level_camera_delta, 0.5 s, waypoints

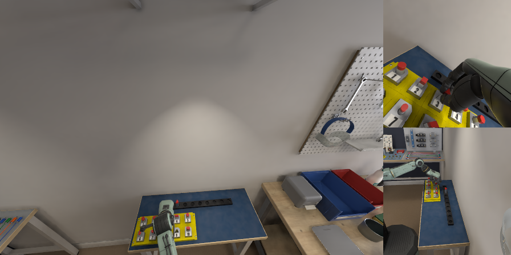R -161 868 382, -3 100 4, -9 -4 100, 1, tips 20 45 147, 31 64 150, 8 66 149, -14 51 67. Base. Head -5 31. Camera 921, 0 52 85, 100 0 0

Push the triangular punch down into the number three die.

R500512500500500500499t500506498i499496498m500496498r500500500 B500500500
